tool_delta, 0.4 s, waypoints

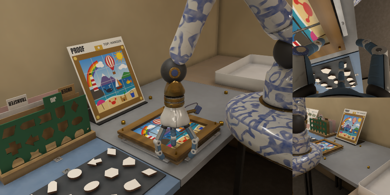R 65 455 677, 0 99 -10, 0 -10 -99, 87, tips 0 -55 147, 43 25 147, -43 25 146. Base. Camera 1321, -2 37 93, 100 6 0

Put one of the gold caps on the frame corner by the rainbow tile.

R463448474502500500468t500519499i485491500m515491500 B500500500
